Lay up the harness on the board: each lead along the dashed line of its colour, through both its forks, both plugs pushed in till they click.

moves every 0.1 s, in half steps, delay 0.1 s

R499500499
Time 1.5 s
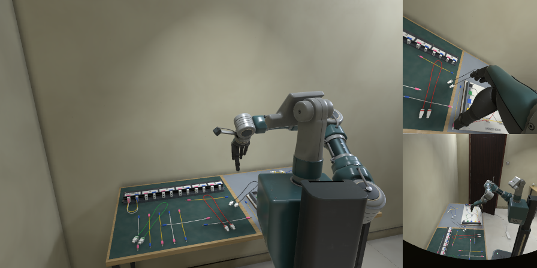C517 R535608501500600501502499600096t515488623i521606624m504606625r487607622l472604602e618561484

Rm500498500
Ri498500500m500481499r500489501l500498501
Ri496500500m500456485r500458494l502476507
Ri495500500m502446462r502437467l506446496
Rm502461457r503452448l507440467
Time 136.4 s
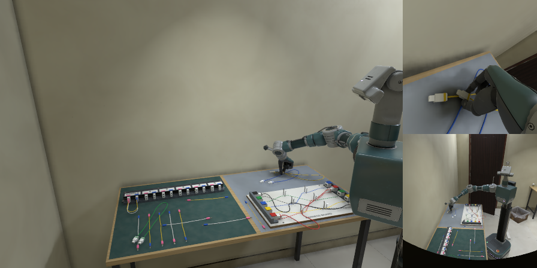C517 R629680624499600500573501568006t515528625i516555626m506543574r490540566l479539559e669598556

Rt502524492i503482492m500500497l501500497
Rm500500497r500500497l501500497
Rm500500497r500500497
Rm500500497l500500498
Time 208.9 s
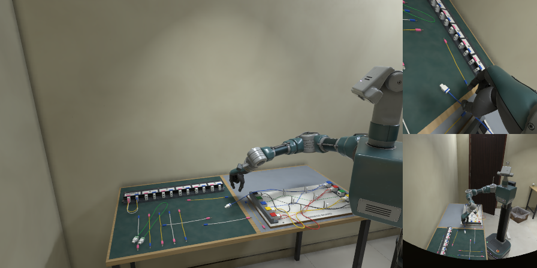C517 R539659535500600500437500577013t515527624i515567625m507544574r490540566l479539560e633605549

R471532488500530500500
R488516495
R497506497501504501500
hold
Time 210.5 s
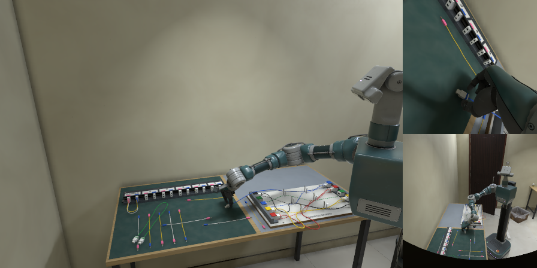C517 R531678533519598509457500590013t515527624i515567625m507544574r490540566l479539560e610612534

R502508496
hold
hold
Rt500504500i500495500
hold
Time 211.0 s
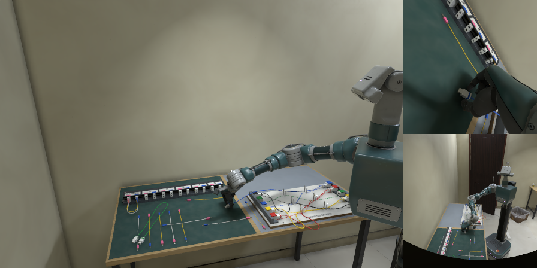C517 R531679533518598509457500590013t515527624i515566625m507544574r490540566l479539560e611614533

R501500499t500504500i500495500
Rt500504500i501495500
Rt500504500i501495500
R500498497t500504500
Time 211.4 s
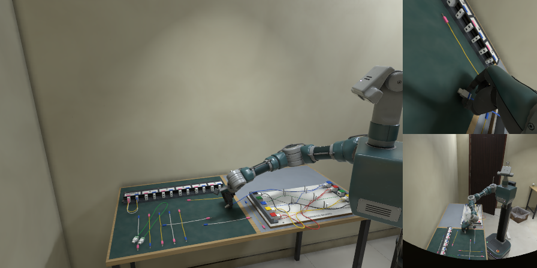C517 R531680533518598509457500590005t515532624i516560626m507544574r490540566l479539560e611614533

Rt500505499i501493498m500500499
Rt501512496i502487495m500500497r500500497l500500498
Rt502518493i503482492
Rm500500497r500500497l501500497
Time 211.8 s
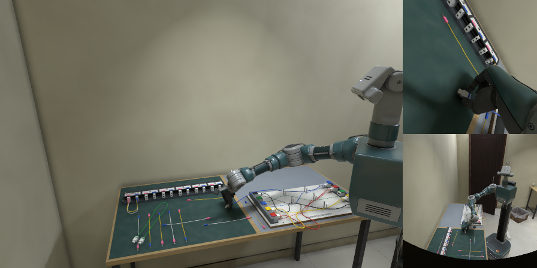C517 R531679533518598509457500590003t515533624i516558625m507544572r490540564l479539558e611614533

Rt502519493i503482493m500500497r500500497
Rm500500497l501501498
Rm500500497r500500497l500500498
hold
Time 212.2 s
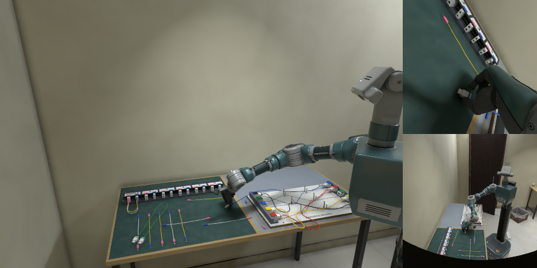C517 R531679533518598509457500590002t515534624i517558625m507544569r490540561l479540555e611614533

Rm500500497r500501497l500500498
hold
Rt503518494m500500497r500501498l500501498
hold
R500488497
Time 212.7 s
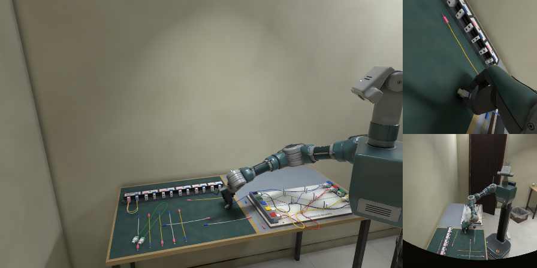C517 R531679533518598509457500590002t515534624i517558625m507544565r490541558l479540553e611614533

R501474499m500501499r499501499l500501499
R498446504498502504500
R496424514495504510500
R491404529490510519500e521460532
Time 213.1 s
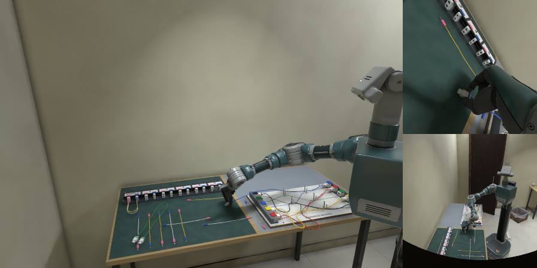C517 R531675533518598508457500590003t515534624i517558625m507545563r490542556l478541552e611612535

R487396543486516529500e530458537
R488388550484518533500e539464538
R493386546482518534500e543464537
R501382534484514533500
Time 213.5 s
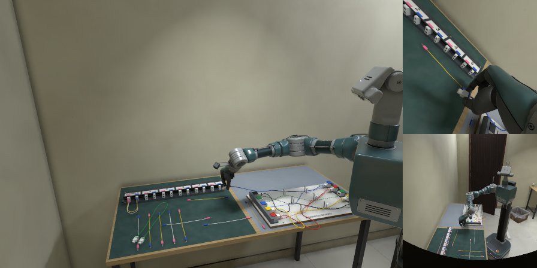C517 R529657540503600500464501593003t515534624i517558625m507545563r490542556l478541551e618604542

R510380520487510530500
R520386504490506525500
R526394487492502521500
R531418459492498515500e532476517
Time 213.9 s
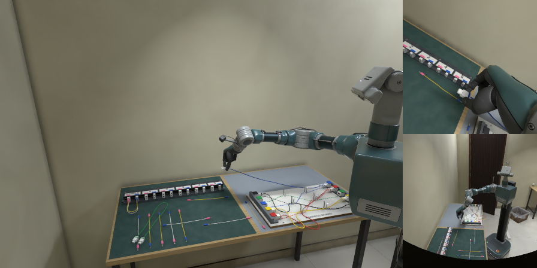C517 R529633546481598491472504596003t515534624i517558625m507545563r490542556l478541551e626597548

R531444432494494514500
R533472404495492510500
R532494389497490505500
R525516392499490501500
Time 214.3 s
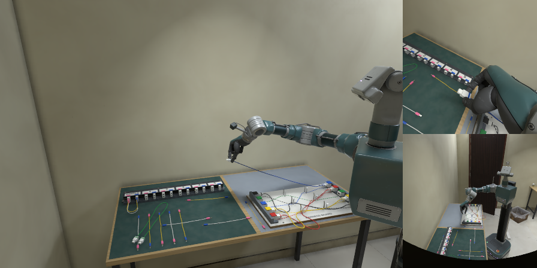C517 R534618537470594486470505595003t515534624i517558625m507545563r490542556l478541551e631594550

R510540408500490500500
R490572434502492496500e474530483
R474596459502494493500t504518494r500501499l500501499e476536482
R469606477502496490500
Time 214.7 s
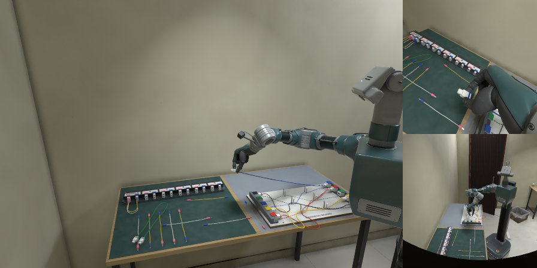C517 R537625516470594483463505593003t515534624i517558625m507545563r490542556l478541551e627599548

R473606484502496490500
R478600487501498492500
R484592491501500492500e487534482
R495556497499500493500
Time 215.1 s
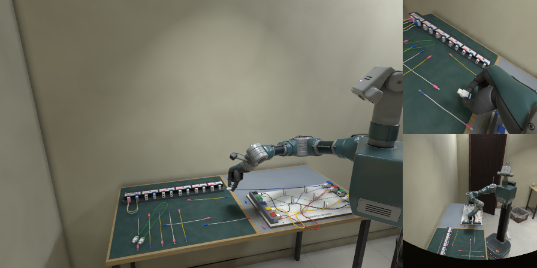C517 R532647513477596483461507592003t516534624i517558625m507545563r490543555l478542551e622608543

R508514503496498496500
R525462510492496499500
R540424515491494502500
R548396521490494504500
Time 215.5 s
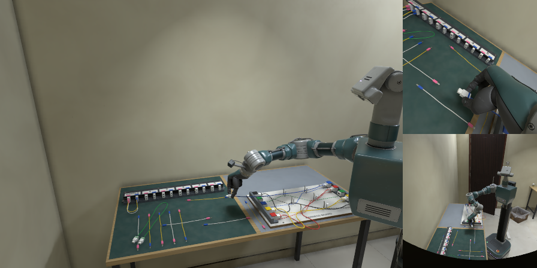C517 R533652513481596480461511591003t516534624i517558625m507545563r490543555l478542551e624609544

R551388521488492505500e557452537
R548384521488490505500
R549386516488490505500
R551408492487486501500
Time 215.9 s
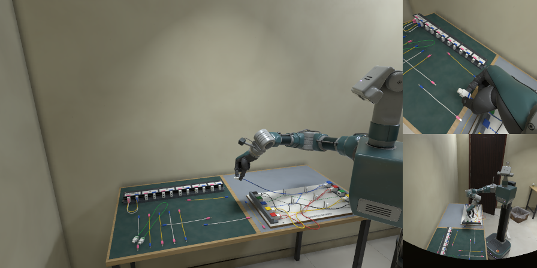C517 R543630518478593472455516588003t517534624i517558625m507545563r490543555l478542551e635600551

R555434465486480496500
R557466431485474489500
R559486407484470485500e501492501
R564500395484468479500
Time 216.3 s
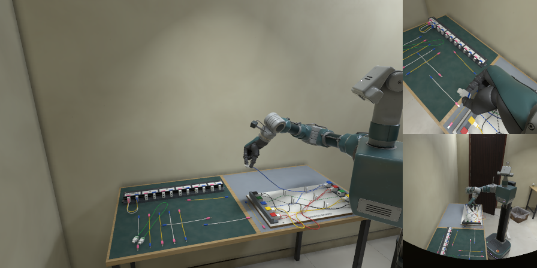C517 R554616512484591461445525580003t517534624i517558625m507545563r490543555l478542551e641595553

R569502396484466476500
R570506401487466474500
R564516409490468474500
R532540421496476480500
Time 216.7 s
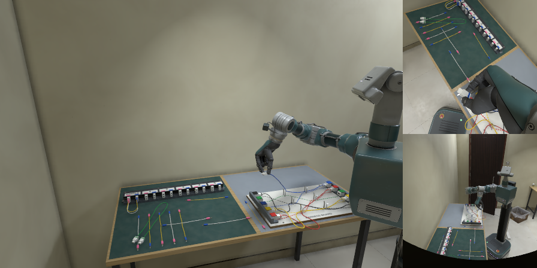C517 R568616492507587451434541563003t517534624i517558625m507545563r490543555l478542551e637595553

R498568435504486489500
R468590446510494496500
R455598455515500502500
R451598466519504510500
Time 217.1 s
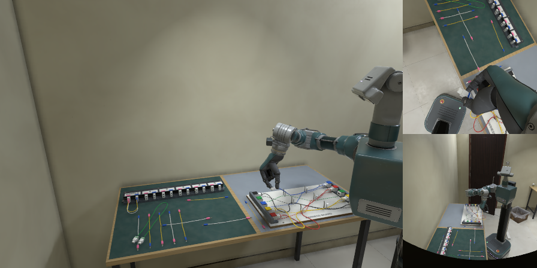C517 R570628478521586454431547555003t517534624i517558625m507545563r490543555l478542551e627600548

R455592479520508514500e469532474
R460586488522510518500
R462580493520510520500
R469570495520508520500
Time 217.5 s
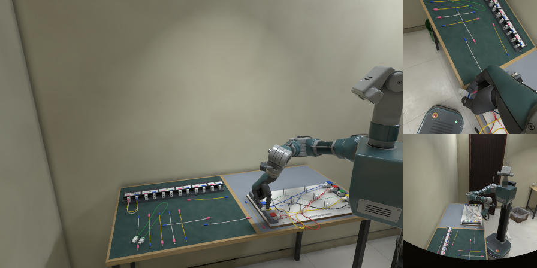C517 R560647474513593465430534563003t517534624i517558625m507545563r490543555l478542551e620607542

R477562499519508515500
R486560499516506512500
R492558499514506509500
R496542504510504505500e499514493
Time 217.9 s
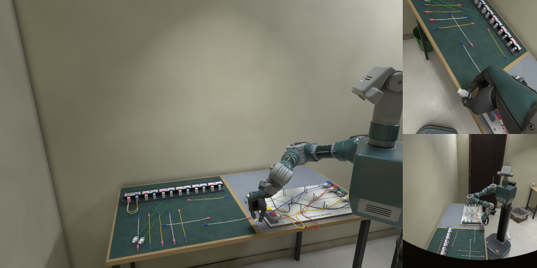C517 R555659475502597475431519570003t516534624i517558625m507545563r490543555l478542551e617614538

R498524510507504502500e501502501
hold
R500502503
hold
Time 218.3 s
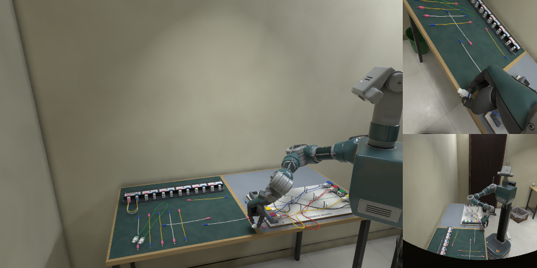C517 R554667476499598481432513573003t517534624i517558625m507545563r490543555l478542551e617616537

R501500499
hold
R504492502497502500500
R509480510492504499500
R520460528483508502500
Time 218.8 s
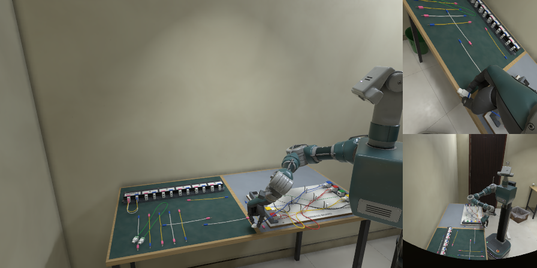C517 R554667477498598481433513573003t517534624i517558625m507545563r490543555l478542551e617616537

R534440545470512502500
R546426558461510505500
R551420567460508506500e635460565
R552422571463506509500e643452553
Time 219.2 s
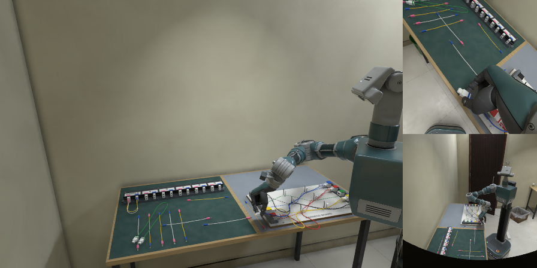C517 R560656484495593463437525574003t517534624i517558625m507545563r490543555l478542551e633612547

R548424575465506512500
R545430581471510512500
R544434586475514511500
R543442590482520510500
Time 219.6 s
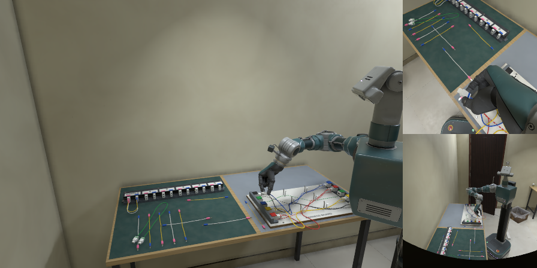C517 R570640500486581443438538569003t517534624i517558625m507545563r490543555l478542551e662603555

R543448593488524508500
R540460596497528503500
R534476596504530499500
R526500592513530494500
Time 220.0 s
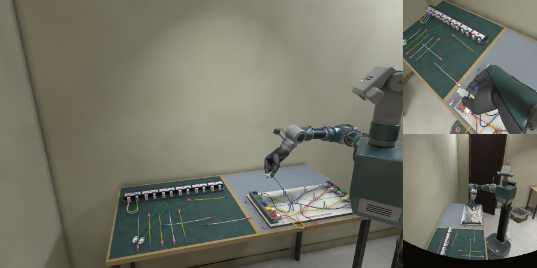C517 R578629519472575440448541575003t517534624i517558625m507545563r490543555l478542551e684595553

R515526586520528490500
R503552575528522483500
R494574559532518479500e461520508
R492588531534512472500t501518494e444526512
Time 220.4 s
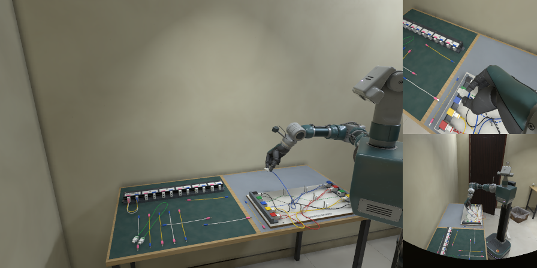C517 R582634537467583455466533588003t517534624i517558625m507545563r490543555l478542551e688594552

R499594499533508468500
R509590468532506466500
R520582445532504469500
R525576432533502474500
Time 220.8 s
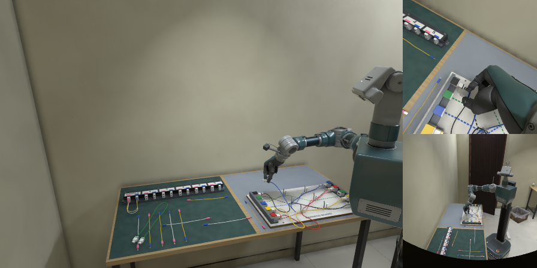C517 R581650542480595474476521595003t516534624i517558625m507545563r490543555l478542551e675601554

R524572431535500479500
R515566441531500486500
R507556459523500493500
R501544477514502498500
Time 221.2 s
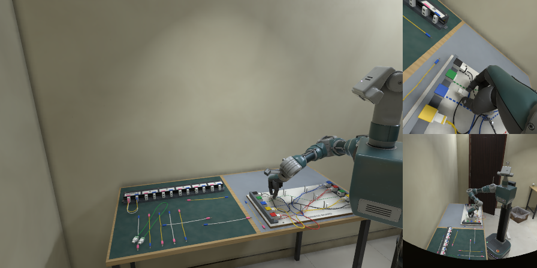C517 R587667529497600499480501598003t516534624i517558625m507545563r490543555l478542551e661612552

R499528490
R499516496
hold
hold
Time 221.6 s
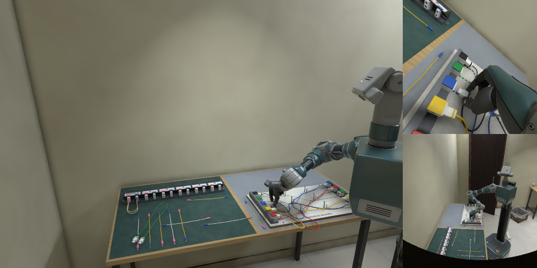C517 R587674527498600505481495598003t516534624i517558625m507545563r490543555l478542551e657617550

hold
R494498500499494496500
R490498501498492494500e497486505
R490500501496494496500
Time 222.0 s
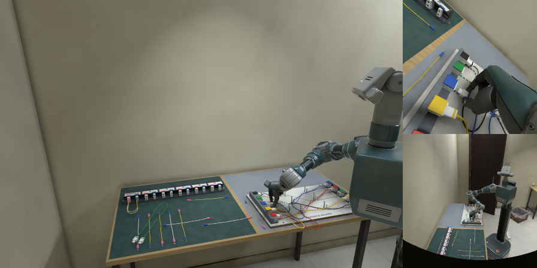C517 R586674527499600505479495598003t516534624i517558625m507545563r490543555l478542551e657617551

R490500498
R492500497
R490498495
R490498495503502500500
